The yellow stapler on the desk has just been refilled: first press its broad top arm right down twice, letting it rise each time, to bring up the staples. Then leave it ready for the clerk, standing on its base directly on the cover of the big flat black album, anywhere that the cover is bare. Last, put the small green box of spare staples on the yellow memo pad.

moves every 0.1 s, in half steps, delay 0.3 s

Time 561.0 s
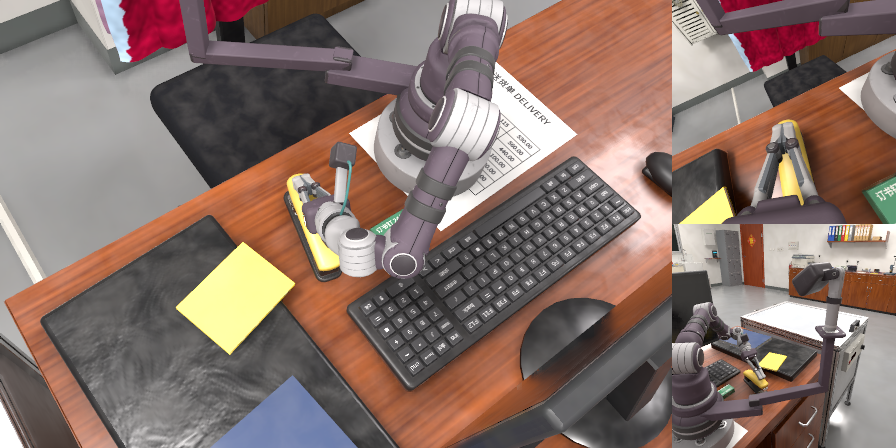C561 R502674360468555577592500538000e540619344

R500532500
R500520500
hold
hold
hold
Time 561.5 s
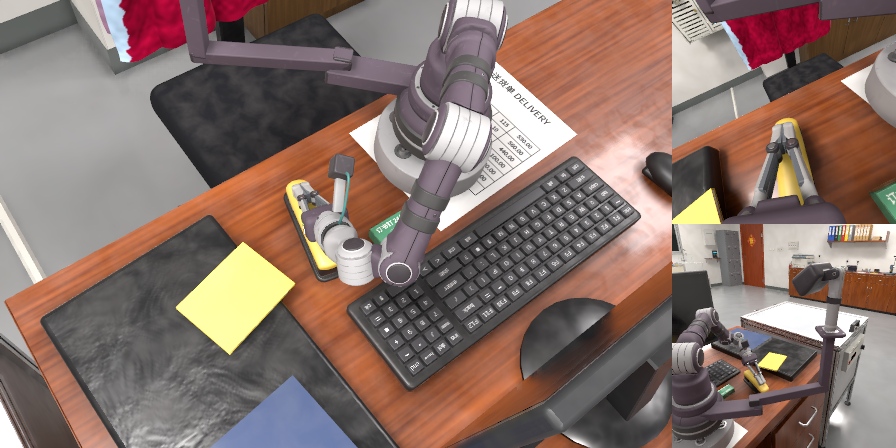C561 R502679360468554578593500538000e539623344

R500496500
R500480496
R506464485
R514454467498500500540
R524466442500502500540
R533484419498502500540
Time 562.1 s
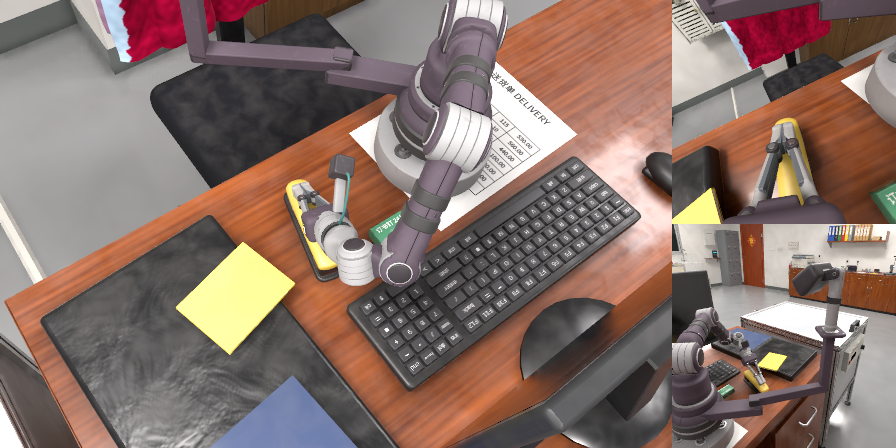C561 R502679360468554578592500538000e539623344

R538502405498500500540
R543508402498498500540
R539508416502496500540
R531504437504496500540
R518500464
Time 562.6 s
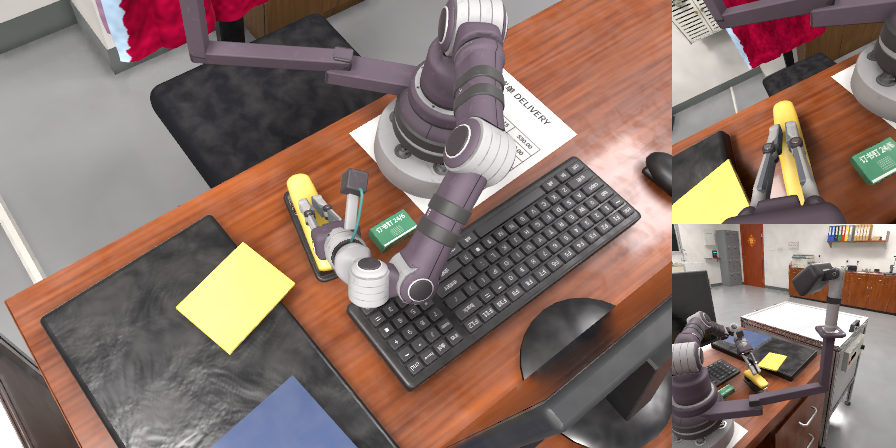C561 R506674349469555578593500537009e546628342

hold
hold
hold
R500500498
hold
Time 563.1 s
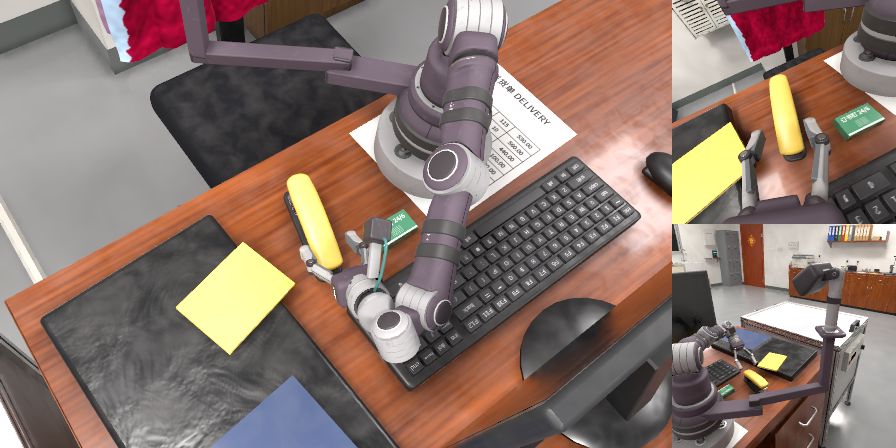C561 R511675337468554577592500538053e542640343

hold
hold
hold
R500510504e506496499
R497520508e508498499
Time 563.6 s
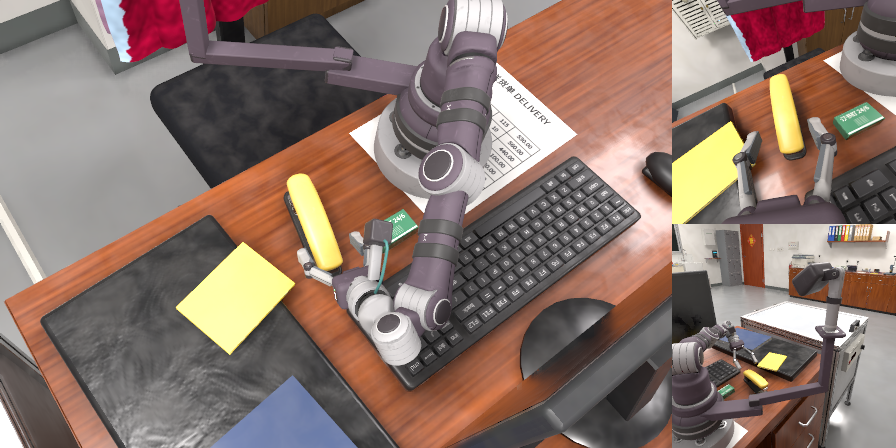C561 R511675337468554578592500538058e542640344

R497532512e508502499
R495542514e504508500
R495542514e502510502
R497538512e500510502
R497524508
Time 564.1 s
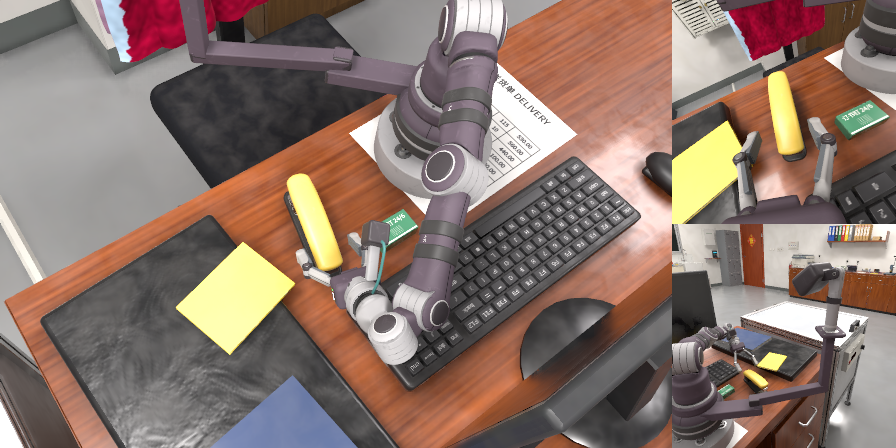C561 R511678338468554578592500538058e542640343

hold
hold
R500502500500500500460
R500502500500500500460
R500502500500500500460
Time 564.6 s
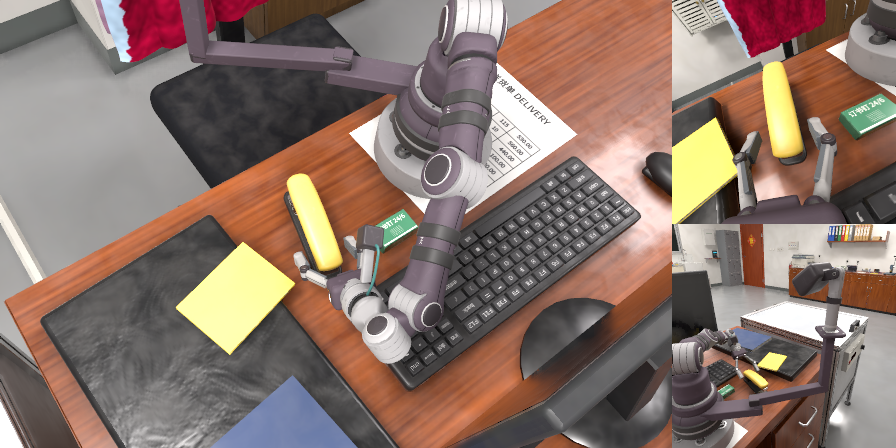C561 R510683340468554578592500538058e543641344

R500502500500500500460
R500502500500500500460
R500500500500500500460
R500500500500500500465
hold
